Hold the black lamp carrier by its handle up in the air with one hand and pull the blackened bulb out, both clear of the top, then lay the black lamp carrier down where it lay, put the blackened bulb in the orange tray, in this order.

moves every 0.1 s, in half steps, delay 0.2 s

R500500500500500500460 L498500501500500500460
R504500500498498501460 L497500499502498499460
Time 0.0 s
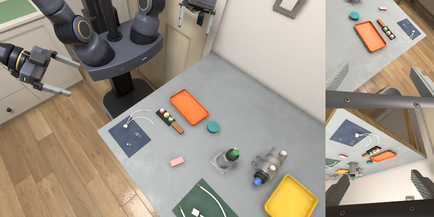C558 R430610341580559504496498600110e386530403 L534608409482566427403476502110e496533501

R511502498494492501460 L494498494502498496460
R526508497486484504500 L489500485505496493500
R542514492475476505460 L484502477508492486500
R560520488466464509460 L478504471512488481460
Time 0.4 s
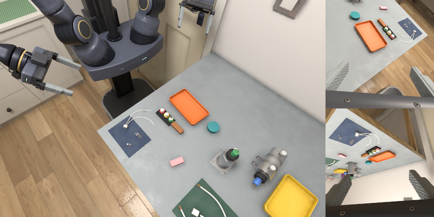C558 R433611341579561506491503600089e386531401 L533608407485568428402478500097e495533502

R574524484458454511474 L473502465514486480460
R582528482453448511500 L472502463515486478460
R587532482451446512500 L471502462515486478470
R577528485459452513500 L475500468512486481500
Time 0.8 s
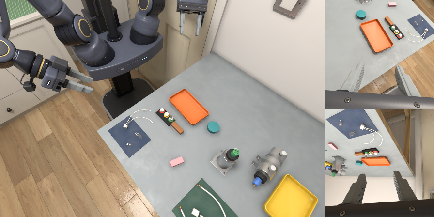C558 R448616337572568511460528587048e385533392 L528609400502576435401493489040e494533502

R558520489471464510500 L481498476508490486500
R543516494478472506500 L485494483506492490500e492494482
R536514495480476505500 L487492486504494491500e467490475
R541516495479474508500 L486496485506492490500e442486460
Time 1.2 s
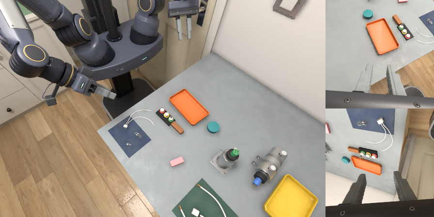C558 R461622335563576514435542563048e387535381 L524609394516579441402506482024e493532498

R559526491470462513500 L481502479508492486500e420486442
R579536489463448517500 L477504472512490484500e404492431
R591542486458440520500 L479502473511490487500e408500433
R592542488459440521500 L483502480508492490500e428504447
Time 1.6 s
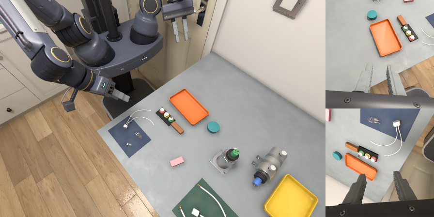C558 R473627333553584514418546534048e392539370 L520609390527580447404516476024e477529487

R590542491462440522500 L488500488505496493500e450506466
R590544491463440524500 L491500496503498494500e464506477
R586546492464442526500 L495498499e481504491
R581544492467444526500 L498498501
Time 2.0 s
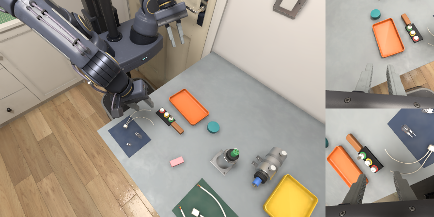C558 R493637330533594508408534482048e411546357 L518609386535581452407524473024e465531478

R573540494470450524500 L501498502500500500500
R563532493475458521500
R548524495481468516500
R537520497485474514500
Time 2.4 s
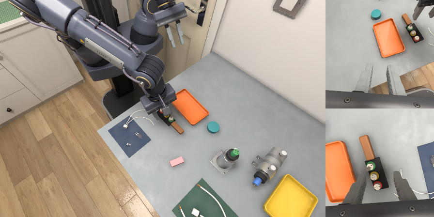C558 R508645328515599497417511445048e433554354 L518609386535581452407524473024e464531478

R525514499489482509500
R516506500493488504500
R507502500
hold
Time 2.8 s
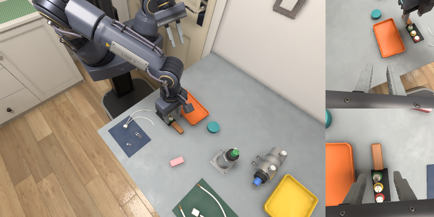C558 R514649327509599491426500433048e441557355 L518609386535581452407524473024e464531478

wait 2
R498498501
L498500504
R497496502 L498498504
L498498504
hold
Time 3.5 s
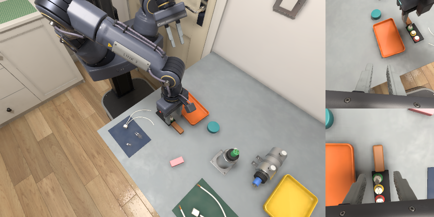C558 R515649327509599490426500432048e442557355 L518609386535581452407524473024e464531478

hold
hold
R503502498
R509506492
R514516485
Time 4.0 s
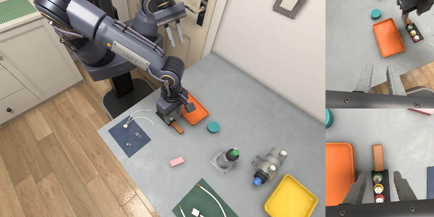C558 R515648327509599490426500432048e442558355 L517609386535581452407524473024e464531478

R517526481
R514534485
R508536490
R504536495
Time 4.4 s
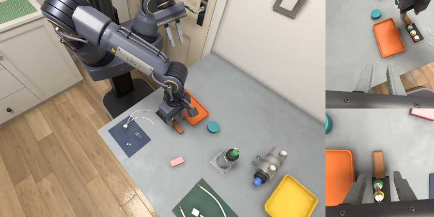C558 R518653324509599491426500432048e446563353 L517609386535581452407524473024e464531478

R502532496
R501524497
R499512498
hold
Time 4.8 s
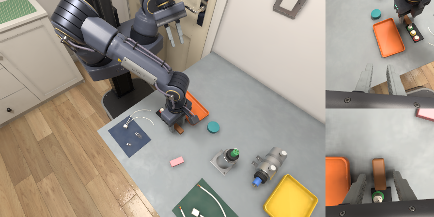C558 R519660322509599490426500432048e448566351 L517609386535581452407524473024e464531478

R499500503
hold
R501500502500500500460
R499500503500500500460
R499498503500500500460
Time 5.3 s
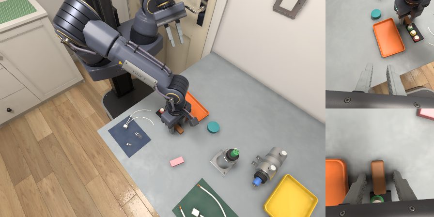C558 R519661322509599490426500432048e448567351 L517609386535581452407524473024e464531478

hold
R498498501500500500460
R498498501500500500470
hold
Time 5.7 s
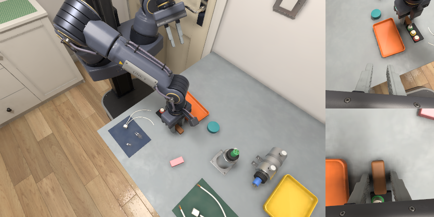C558 R519661322509599490426500432023e448567351 L517609386535581452407524473024e464531478

hold
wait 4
R499490503
R499476503 L498498501
R499454505502502499500 L499498498500504500500
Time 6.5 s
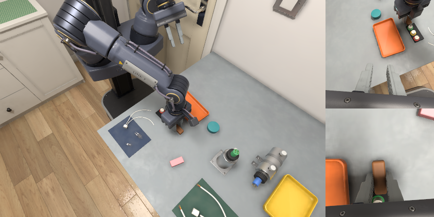C558 R519661322509599490426500432021e448566351 L517609386535581452407524473024e464531478

R497440506505508497500 L498498492500510500500e512496497
R493442516515522494500 L496498486497516499500e519496496
R489456525523536491500 L495498480497522499500e526494494
R488472530526542489500 L496498477499528498500e542490492
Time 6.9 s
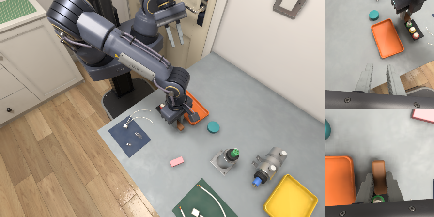C558 R519651324511599494422505438021e444562353 L517609384532580450405524479024e466530478

R488480530528544488500 L497498471499532498500e553488492
R488482530530546487500 L496498470497532499500e559490491
R488482530529544486500 L495498471497532499500
R488480530527544487500 L495496471497534499500
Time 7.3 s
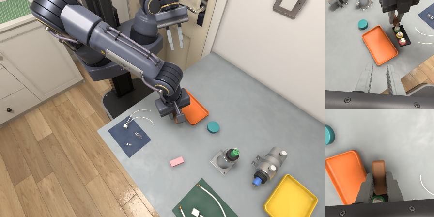C558 R516646330520598509408522468021e437558352 L517609378521580444403525499024e476528476

R489480529528544488500 L495496471497534499500
R488482528528544488500 L495496471496534498500
R488480528529544486500e453488495 L493498472496534498500
R488480528527544487500e452488498 L494496474497534499500
